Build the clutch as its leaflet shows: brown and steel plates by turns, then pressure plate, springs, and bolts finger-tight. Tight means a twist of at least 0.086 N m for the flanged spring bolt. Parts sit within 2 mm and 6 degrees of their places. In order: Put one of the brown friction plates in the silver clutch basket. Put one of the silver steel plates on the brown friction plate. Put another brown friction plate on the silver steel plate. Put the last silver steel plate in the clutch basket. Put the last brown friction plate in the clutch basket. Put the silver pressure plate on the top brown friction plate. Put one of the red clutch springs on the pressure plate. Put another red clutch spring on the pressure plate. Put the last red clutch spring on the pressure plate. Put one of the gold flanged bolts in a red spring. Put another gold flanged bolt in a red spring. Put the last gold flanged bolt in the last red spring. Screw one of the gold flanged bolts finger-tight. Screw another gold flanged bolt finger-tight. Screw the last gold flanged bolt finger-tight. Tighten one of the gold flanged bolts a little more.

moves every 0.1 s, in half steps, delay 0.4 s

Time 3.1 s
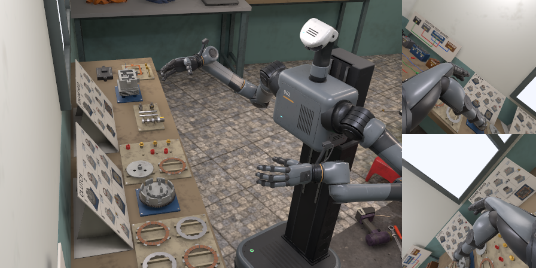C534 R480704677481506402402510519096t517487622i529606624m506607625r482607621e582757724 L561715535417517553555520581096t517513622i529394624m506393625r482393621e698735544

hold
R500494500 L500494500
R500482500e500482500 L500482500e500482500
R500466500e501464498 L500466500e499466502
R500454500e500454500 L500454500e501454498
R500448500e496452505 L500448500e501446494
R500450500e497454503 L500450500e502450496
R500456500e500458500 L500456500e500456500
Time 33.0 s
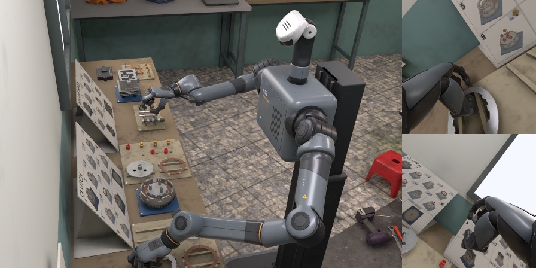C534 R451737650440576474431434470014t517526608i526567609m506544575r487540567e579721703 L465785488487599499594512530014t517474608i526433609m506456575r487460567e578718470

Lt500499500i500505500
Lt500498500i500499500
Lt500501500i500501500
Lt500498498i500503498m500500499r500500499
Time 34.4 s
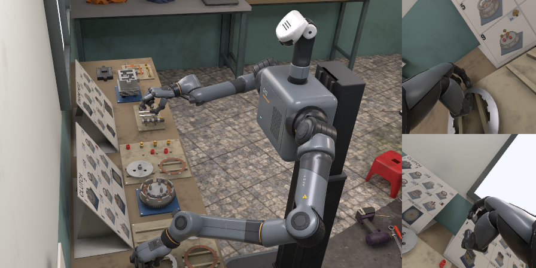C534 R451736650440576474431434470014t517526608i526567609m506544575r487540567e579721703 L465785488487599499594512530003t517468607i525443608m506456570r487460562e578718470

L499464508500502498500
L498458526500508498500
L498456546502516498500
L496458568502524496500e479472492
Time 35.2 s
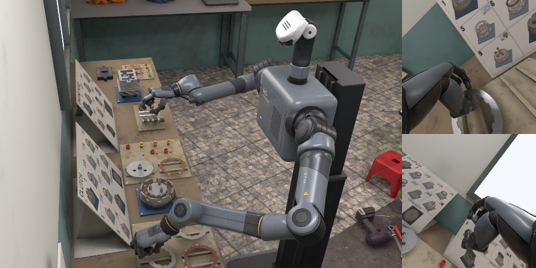C534 R451737650440576474431434470014t517526608i526567609m506544575r487540567e579721703 L465774495489599501597511522002t517469608i525445607m506456569r487459562e577713468

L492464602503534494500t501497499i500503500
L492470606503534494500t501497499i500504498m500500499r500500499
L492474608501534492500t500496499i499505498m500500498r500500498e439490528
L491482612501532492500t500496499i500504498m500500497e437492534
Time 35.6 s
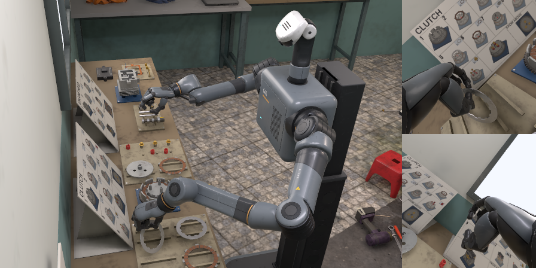C534 R451737650440576474430435470014t517526608i526567609m506544575r487540567e579721703 L463766516495600504600505497000t518465607i525446608m506456569r487459562e569709468

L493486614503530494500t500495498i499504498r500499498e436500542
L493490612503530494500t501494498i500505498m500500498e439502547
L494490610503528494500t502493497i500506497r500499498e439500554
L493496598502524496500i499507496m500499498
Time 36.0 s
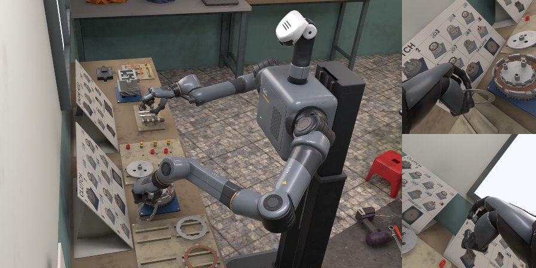C534 R451736650440576474430435470014t517526608i526567609m506544575r487540567e579721703 L462760537501600505597501474000t518463606i524449607m506456568r487459561e557708473

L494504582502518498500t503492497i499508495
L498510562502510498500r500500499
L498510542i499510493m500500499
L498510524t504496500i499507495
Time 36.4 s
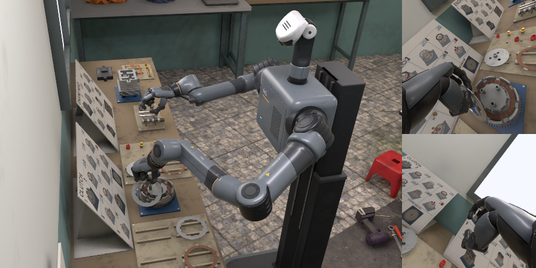C534 R451736650440576474430435470014t517526608i526567609m506544575r487540567e579721703 L461758564507600506587496451000t515462606i524448609m506456566r487458558e543708484

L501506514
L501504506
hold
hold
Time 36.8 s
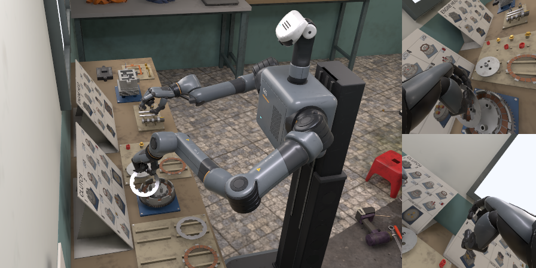C534 R451737650440576474430435470014t517526608i526567609m506544575r487540567e579721703 L460760576509599505584495445000t514460605i524447610m506455564r486457557e536709493

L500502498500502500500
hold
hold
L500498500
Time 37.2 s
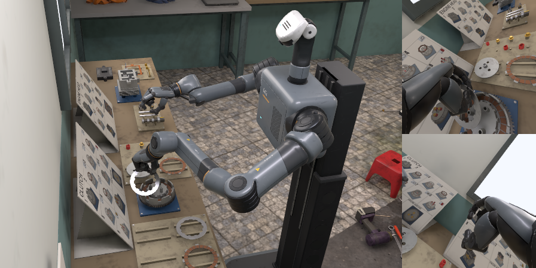C534 R451736650440576474431434470014t517526608i526567609m506544575r487540567e579721703 L460760578509599506584496445000t514460605i524447611m506455564r486457557e536710494

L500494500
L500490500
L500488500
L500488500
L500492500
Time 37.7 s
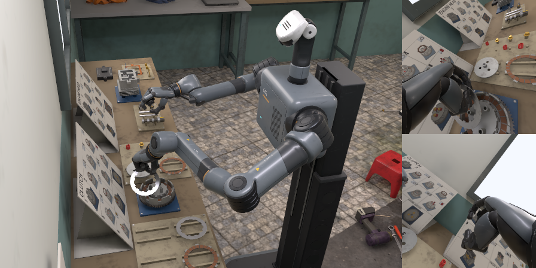C534 R451737651440576474431434470014t517526608i526567609m506544575r487540567e579721703 L460760578509600505583496445000t514460605i524447611m506455564r486457557e536710494

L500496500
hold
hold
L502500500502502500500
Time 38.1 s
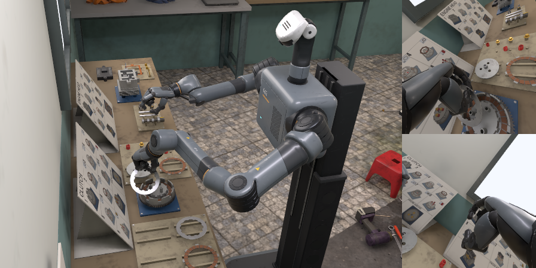C534 R451737650440576474431434470014t517526608i526567609m506544575r487540567e579721703 L460758578509599505583496445000t515460606i524447611m506455563r486457557e535709494

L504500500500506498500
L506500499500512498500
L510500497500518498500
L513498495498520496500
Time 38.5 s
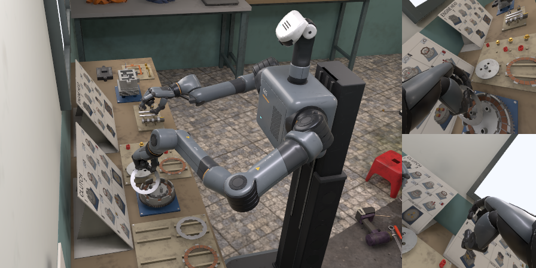C534 R451737650440576474431434470014t517526608i526567609m506544575r487540567e579721703 L460758578509599505583496445000t515460606i524447610m506455563r486457557e535709494

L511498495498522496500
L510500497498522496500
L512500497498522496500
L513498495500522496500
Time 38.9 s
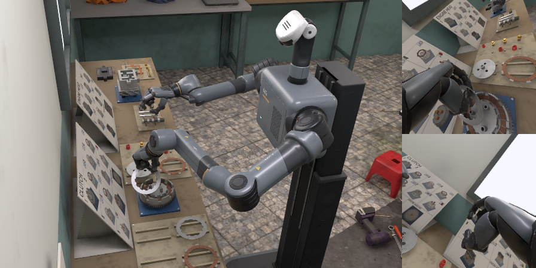C534 R451737650440576474431434470014t517526608i526567609m506544575r487540567e579721703 L461758577510599504578495438000t515460606i524447610m506455563r486457557e535708493

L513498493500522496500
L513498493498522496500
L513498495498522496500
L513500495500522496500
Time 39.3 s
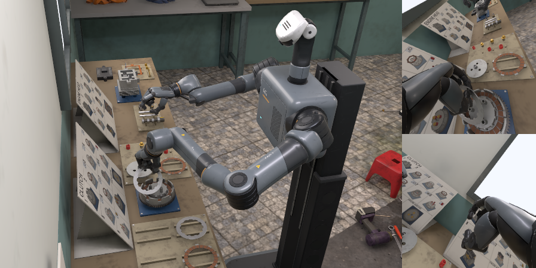C534 R451737650440576474431434470014t517526608i526567609m506544575r487540567e579721703 L464757577513599501566492425000t515460606i524447610m506455563r486457557e535705493

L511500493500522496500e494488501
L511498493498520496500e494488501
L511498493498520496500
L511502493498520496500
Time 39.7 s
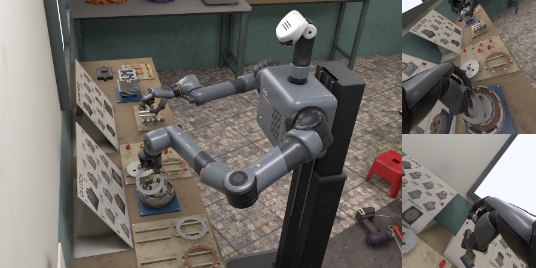C534 R451736650440576474431434470014t517526608i526567609m506544575r487540567e579721703 L467757575516599498552490415000t515460606i524447610m506455563r486457557e534704493

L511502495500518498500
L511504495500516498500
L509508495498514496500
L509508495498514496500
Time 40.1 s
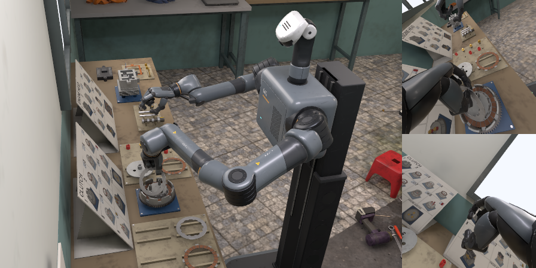C534 R451737650440576474431434470014t517526608i526567609m506544575r487540567e579721704 L469757574517598495540488409000t515461606i524448610m506455563r486457557e533702493

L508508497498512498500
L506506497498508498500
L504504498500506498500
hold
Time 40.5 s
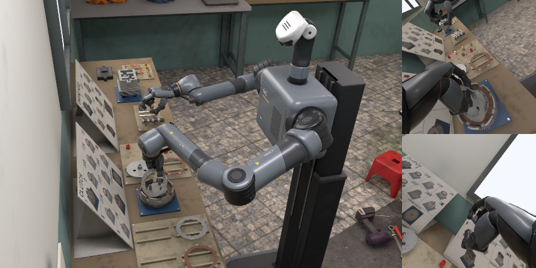C534 R451736650440576474431434470014t517526608i526567609m506544575r487540567e579721704 L471758572519598491525487404000t515461606i524448610m506455563r486457557e532703494

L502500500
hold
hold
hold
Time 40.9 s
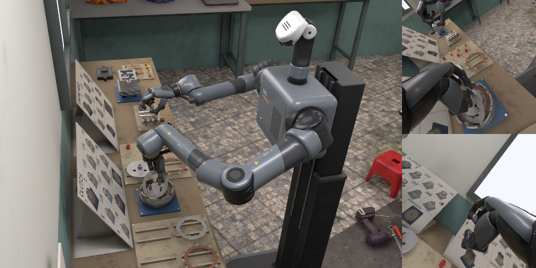C534 R451737650440576474431435470014t517526608i526567609m506544575r487540567e579721704 L473759571519598489518486403000t515461606i524448610m506455563r486457557e532703495

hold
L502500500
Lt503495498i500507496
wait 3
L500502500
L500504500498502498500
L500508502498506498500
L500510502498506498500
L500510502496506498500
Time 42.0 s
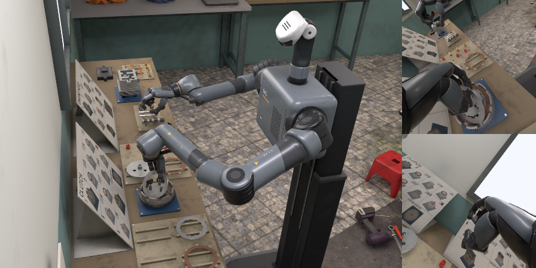C534 R451737650440576474431435470014t517526608i526567609m506544575r487540567e579721704 L473759571519598489518486403000t515461606i524448610m506455563r486457557e532703495

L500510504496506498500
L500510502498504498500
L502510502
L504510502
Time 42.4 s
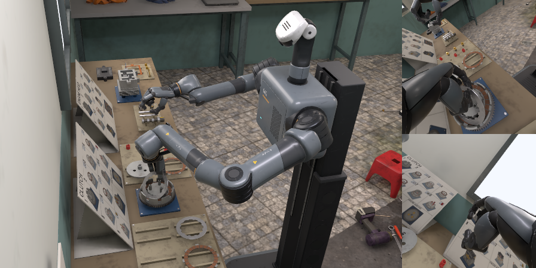C534 R451737650440576474431435470014t517526608i526567609m506544575r487540567e579721704 L473761572521597487514484402000t515461606i524448611m506455563r486457557e531703497

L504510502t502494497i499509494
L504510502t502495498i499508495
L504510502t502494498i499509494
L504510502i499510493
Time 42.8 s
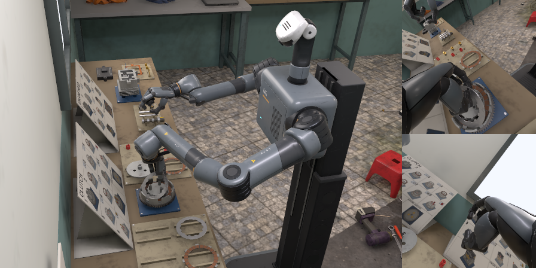C534 R451737651440576474431434470014t517526608i526567609m506544575r487540567e579721704 L473763572521597485511482402000t515461606i524447611m506455564r486457557e530704499

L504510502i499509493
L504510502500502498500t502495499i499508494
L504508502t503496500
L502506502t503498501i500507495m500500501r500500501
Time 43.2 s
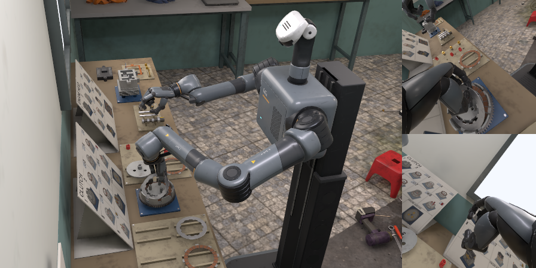C534 R451736651440576474431434470014t517526608i526567609m506544575r487540567e579721704 L474765573521597485511482402000t515461606i524447611m506455564r486457557e530705499

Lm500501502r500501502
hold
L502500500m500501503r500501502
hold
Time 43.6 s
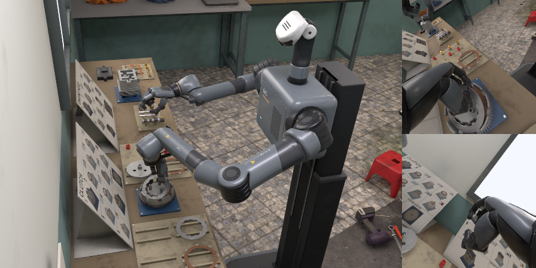C534 R451737650440576474431434470014t517526608i526567609m506544575r487540567e579721704 L475767574521596484510482402000t515460605i524446612m506455564r486457557e530706500

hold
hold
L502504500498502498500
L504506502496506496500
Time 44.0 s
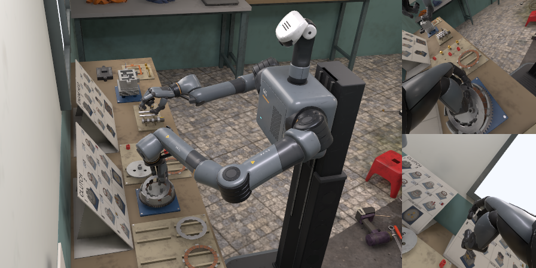C534 R451737650440576474431435470014t517526608i526567609m506544575r487540567e579721704 L475767574521596484510482402000t516461606i525446612m506456567r487459559e530706500

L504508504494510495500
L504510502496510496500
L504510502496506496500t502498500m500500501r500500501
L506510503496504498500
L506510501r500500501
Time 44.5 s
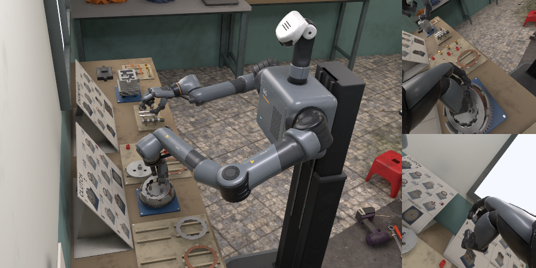C534 R451736650440576474431435470014t517526608i526567609m506544575r487540567e579721704 L475767574522596483508480402000t516461606i525445612m506456567r487459560e530706501

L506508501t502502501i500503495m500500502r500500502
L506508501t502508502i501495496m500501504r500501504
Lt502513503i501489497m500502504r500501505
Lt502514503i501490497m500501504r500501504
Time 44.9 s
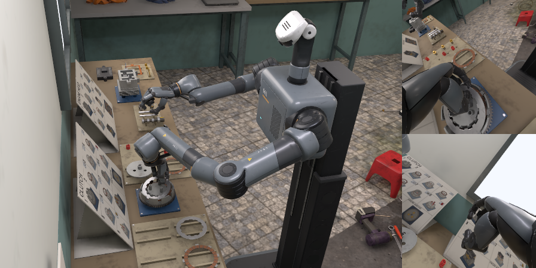C534 R451737650440576474430435470014t517526608i526567609m506544575r487540567e579721704 L476769575523595478502477403000t516461605i525445613m506456568r487459560e528706504

L504500498t503513503i501492499m500500503
L504500498t502509501i500498499m500498504r500500501
L502498500t500501500
L502500502i500501500m500499501
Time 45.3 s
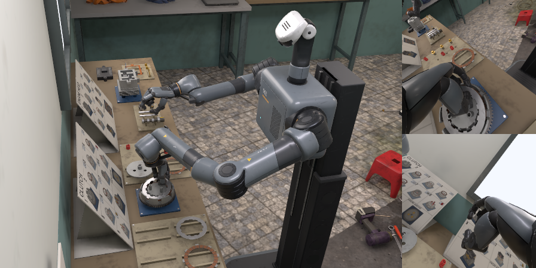C534 R451737651440576474430435470014t517526608i526567609m506544575r487540567e579721704 L476771575523595478502477403000t515465606i525439610m506458571r487460564e528707504

L502500504t500497500
L504498504
L506498505
R502500500 L506498505
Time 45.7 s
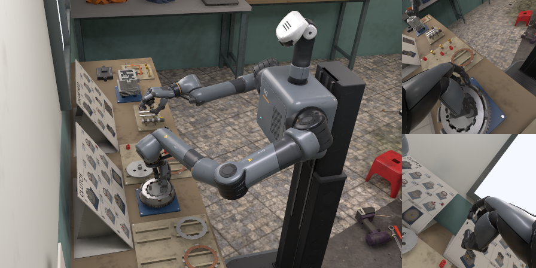C534 R451736650440576474431434470014t517526608i526567609m506544575r487540567e579721704 L477771575524595478502477403016t518477608i526432608m506457575r487460567e528707504

L506500505
hold
hold
hold
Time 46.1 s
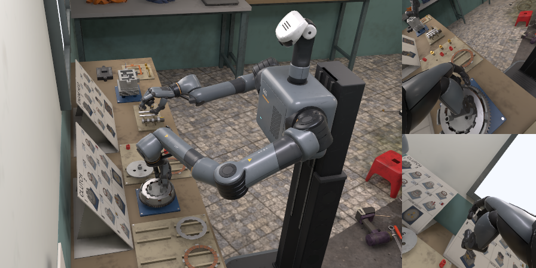C534 R451737650440576474431435470014t517526608i526567609m506544575r487540567e579721704 L477771576524595478502477403014t518474608i526433609m506456575r487460567e528707504

hold
R500498498 L500498498
hold
R500500500 L500494500
L500486500
R500500500 L502480500e496484496
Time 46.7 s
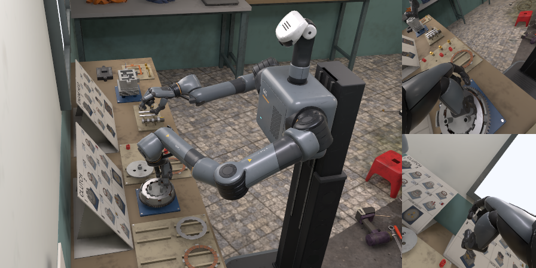C534 R451737651440576474431434470014t517526608i526567609m506544575r487540567e579721704 L478771577524595478502477403013t518474608i526433609m506456575r487460567e529707504

L500476500500498500500
L498474500502494502500
L492476497504488504500
L486484495503478506500
